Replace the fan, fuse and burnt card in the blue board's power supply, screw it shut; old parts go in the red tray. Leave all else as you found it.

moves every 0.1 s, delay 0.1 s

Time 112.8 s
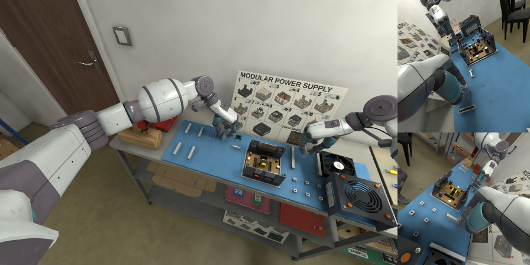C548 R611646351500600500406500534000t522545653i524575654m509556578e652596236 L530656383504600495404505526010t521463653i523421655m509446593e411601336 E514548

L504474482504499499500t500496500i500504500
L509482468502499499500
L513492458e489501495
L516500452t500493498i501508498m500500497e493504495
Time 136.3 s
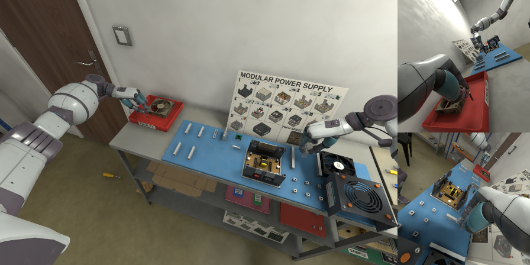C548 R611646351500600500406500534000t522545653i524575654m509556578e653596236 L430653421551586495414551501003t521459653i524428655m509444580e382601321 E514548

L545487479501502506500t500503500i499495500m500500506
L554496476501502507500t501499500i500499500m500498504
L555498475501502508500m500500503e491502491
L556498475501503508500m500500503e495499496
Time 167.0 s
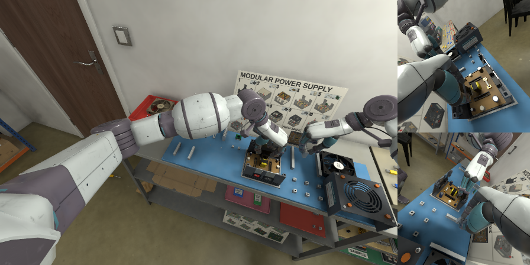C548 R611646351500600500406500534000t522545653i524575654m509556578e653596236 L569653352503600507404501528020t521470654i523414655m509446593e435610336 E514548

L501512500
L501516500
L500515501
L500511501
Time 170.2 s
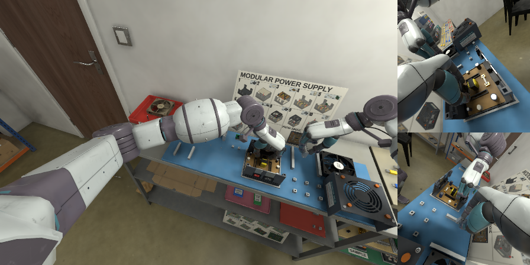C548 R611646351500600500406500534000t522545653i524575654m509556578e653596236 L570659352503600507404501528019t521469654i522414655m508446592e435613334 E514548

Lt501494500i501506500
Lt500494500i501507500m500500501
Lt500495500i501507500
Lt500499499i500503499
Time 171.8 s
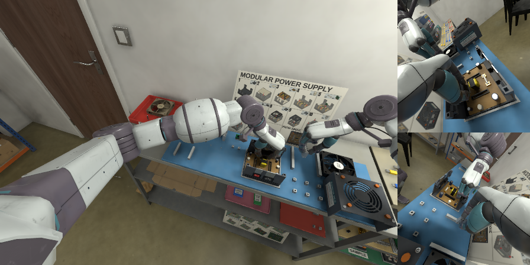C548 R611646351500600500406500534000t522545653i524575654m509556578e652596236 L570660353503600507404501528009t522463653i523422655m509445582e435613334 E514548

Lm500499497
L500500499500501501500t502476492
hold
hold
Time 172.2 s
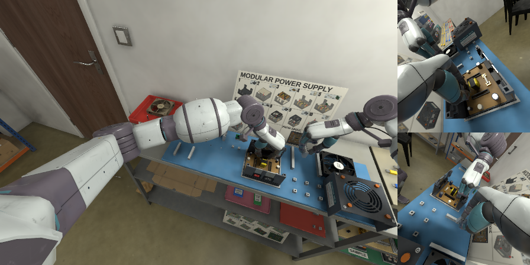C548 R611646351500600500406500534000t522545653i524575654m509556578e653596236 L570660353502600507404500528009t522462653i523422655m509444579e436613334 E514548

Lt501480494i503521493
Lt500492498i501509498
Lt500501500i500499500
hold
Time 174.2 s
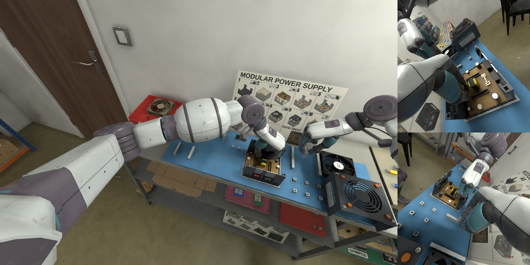C548 R611646351500600500406500534000t522545653i524575654m509556578e652596236 L570660353502600507405500530010t521464653i523421655m509446588e436612334 E514548

Lt501496499i501504499m500500496
Lt500497499m500500497
Lm500499498
Li500503499m500499500
Lt500499500i500501500m500500501
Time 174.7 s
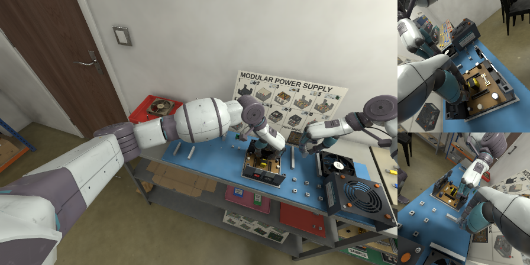C548 R611646351500600500406500534000t522545653i524575654m509556578e652596236 L570660353502600507405500530011t521464653i523420655m509445584e436612334 E514548

Lt501500500i500499500
Lt500501500
Li500499500
Lt500501500
Lt500502500i500498500
hold
Lm500500501
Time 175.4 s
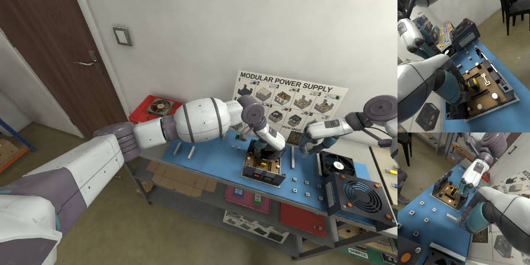C548 R611646351500600500406500534000t522545653i524575654m509556578e652596236 L570660353502600507405500530014t521467653i523418655m509446585e436612334 E514548

L499500499t500501500m500500503
L499500498m500500506
L499500498i499500500m500500506
L499500499m500500503
Lm500500503
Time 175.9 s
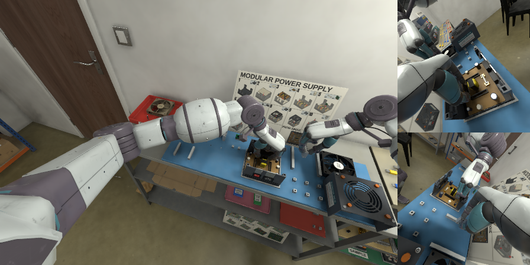C548 R611646351500600500406500534000t522545653i524575654m509556578e653596236 L569660352502600507405500530016t521468653i523417655m509446591e436613334 E514548

Lt500499500i500501500
Lt500495500i501505500
hold
Lt500495500i501505500
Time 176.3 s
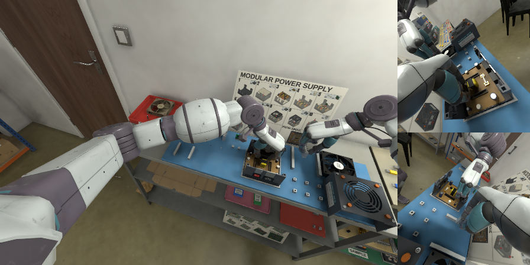C548 R611646351500600500406500534000t522545653i524575654m509556578e652596236 L569660352502600507405500530012t521465653i523419655m509446593e436613334 E514548

Lt500499499i500503499
Lt500495498i500506498m500500497
Lt501493498i501508498m500501496
Lm500501496
Lm500500496
Lm500500496
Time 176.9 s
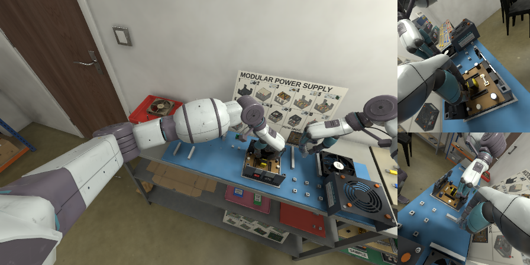C548 R611646351500600500406500534000t522545653i524575654m509556578e652596236 L569660352502600507405500530010t521464653i523420655m509447589e436613334 E514548

Lm500500496
Li501507498m500500496
hold
Lt501493499i501508498m500500496
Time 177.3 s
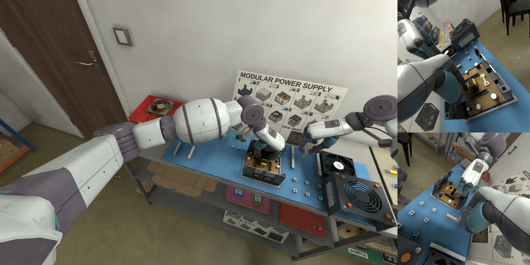C548 R611646351500600500406500534000t522545653i524575654m509556578e652596236 L569660352502600507405500530010t521464653i523420655m509446584e436613334 E514548

Lt501485496i502515496m500499498
Lt503476493i504524492
Lt503474492i505526491m500498499
Lm500499498
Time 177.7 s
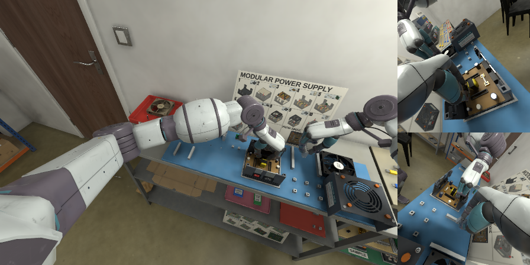C548 R611646351500600500406500534000t522545653i524575654m509556578e652596236 L569660352502600507405500530009t521463653i524421655m509446581e436613334 E514548

L499500500499500497500m500499498
L497500501498500493500
L495499501497500491500
L495499502496500490500e483509491
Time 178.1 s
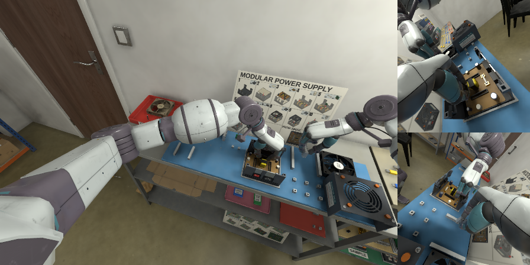C548 R611646351500600500406500534000t522545653i524575654m509556578e652596236 L569660352506600505405504530009t521463653i526421655m509444579e433614333 E514548

L495499502496500489500e483510490
L494499502496500488500e483512488
L494499501496500488500
L494499502496500488500
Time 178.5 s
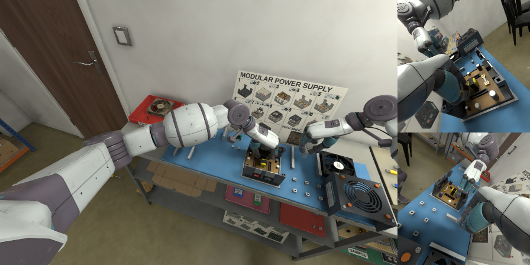C548 R611646351500600500406500534000t522545653i524575654m509556578e652596236 L568659353523597499407522529009t521462653i526420655m509444579e425620328 E514548

L495500502496500490500
L496500501497500492500t504475492i502527490
L498500501498500495500
hold
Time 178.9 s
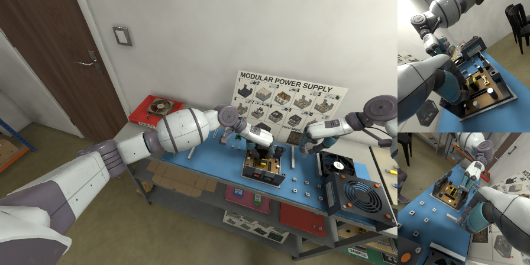C548 R611646351500600500406500534000t522545653i524575654m509556578e652596236 L567659353535594495410535527009t521462653i524420655m509444579e422624323 E514548

hold
hold
L499495500t504477492i504524491
L499490500501501501500t504480494i503521493
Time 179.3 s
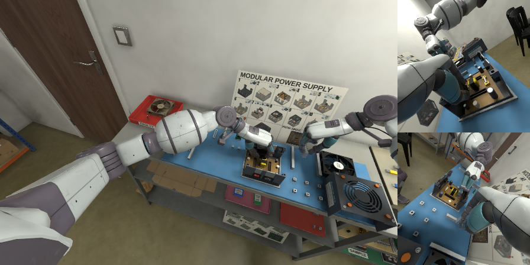C548 R611646351500600500406500534000t522545653i524575654m509556578e652596236 L567659353536593494411536527009t522462653i523421655m509444579e422624323 E514548

L498486500502501504500t503482494i503519494
L497485499503500508500t502483495i502518495
L496484500504500511500t502484495i503516495
L495483501504500512500
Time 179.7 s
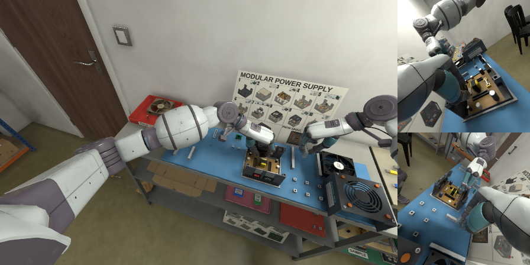C548 R611646351500600500406500534000t522545653i524575654m509556578e653596236 L565654353529596497409529529010t523463653i523420655m509444579e422618328 E514548

L496486500503500511500t501485496i502515496
L497490500503500508500t501486496
L498495500502500504500
L499497501
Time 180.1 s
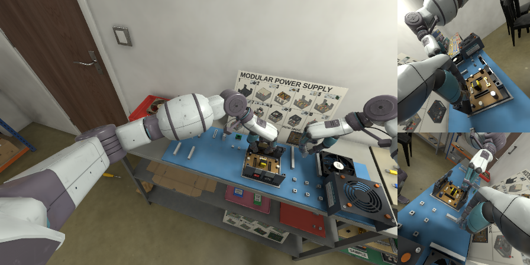C548 R611646351500600500406500534000t522545653i524575654m509556578e652596236 L563649353516599502406515530010t523463653i523420655m509444579e424612333 E514548

hold
Lt501487497i502515496
L498499500t501488497i502514496
L487497502t501489497i502513496
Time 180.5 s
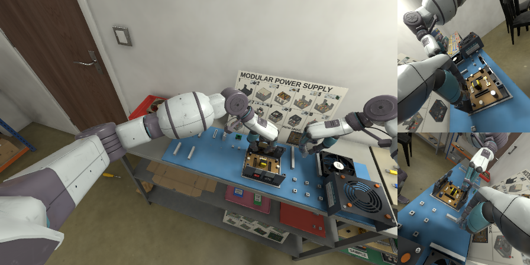C548 R611646351500600500406500534000t522545653i524575654m509556578e652596236 L563648354516599502406514530010t523463653i523420655m509444579e424612333 E514548

L472494505499499501500i502512497e475492499
L457493509499498502500t500490497i501511497
L448494511499496503500t500490498i501510498
L443497513499494503500
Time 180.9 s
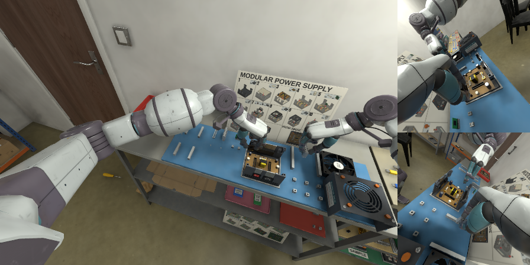C548 R611646351500600500406500534000t522545653i524575654m509556578e653596236 L547646357513599502404512527011t522464653i523420655m509444579e411609332 E514548

L443499514499492504500
L444499515498491505500
L444500515498491505500t501491498e458483487
L444501516498492505500e459482486
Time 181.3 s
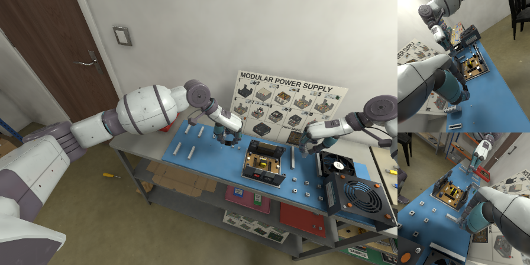C548 R611646351500600500406500534000t522545653i524575654m509556578e652596236 L524646363508600501401507515011t522464653i523420655m509444579e392604326 E514548

L445501517498493504500e463483486
L446502520496493504500
L447502524495493503500
L449501527495493503500
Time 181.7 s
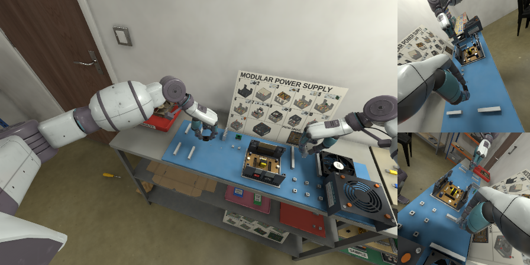C548 R611646351500600500406500534000t522545653i524575654m509556578e653596236 L501646371503600498400503504011t522464653i523420655m509444579e378597320 E514548

L451503529494494502500
L453504532493495501500
L453505536491495501500e494491500
L454505539491495500500
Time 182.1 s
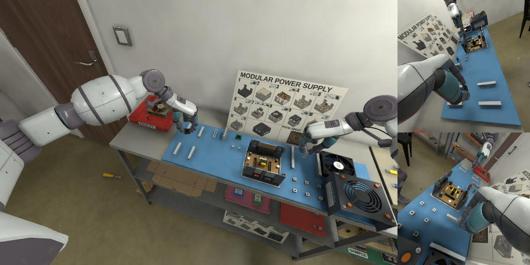C548 R611646351500600500406500534000t522545653i524575654m509556578e653596236 L482648384502599488400501496011t522464653i523420655m509444579e372594318 E514548

L455504541491495500500
L455505540490496500500
L456505540490496500500
L456506540490496500500
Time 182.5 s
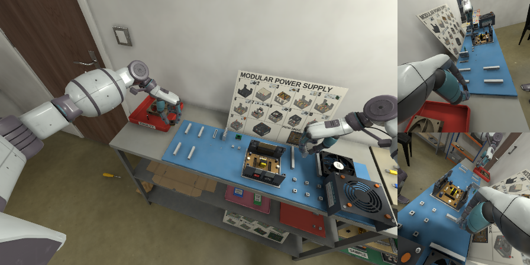C548 R611646351500600500406500534000t522545653i524575654m509556578e653596236 L463649400504596474401502490011t522464653i523420655m509444579e376593321 E514548

L458508539491496500500e521495519
L465515532493497500500e523496518
L474524523495497501500e523501515
L487530512e519507509
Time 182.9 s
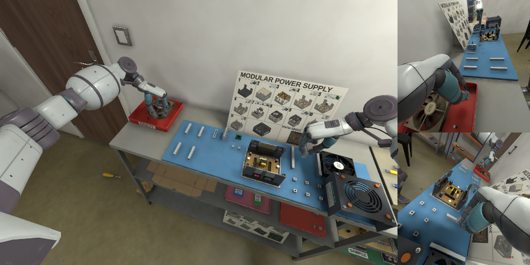C548 R611646351500600500406500534000t522545653i524575654m509556578e653596236 L448655413507593464401502484011t522464653i523420655m509444579e385593328 E514548

L496531505499500502500e514509505
L501524502
L501514504
L499507506
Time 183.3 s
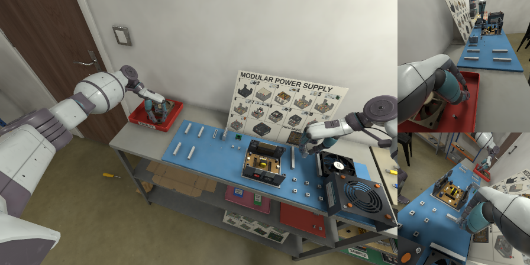C548 R611646350500600500406500534000t522545653i524575654m509556578e652596236 L447664414506592462401500484011t522464653i523420655m509444579e390595329 E514548

L499507505
L500505503
hold
hold
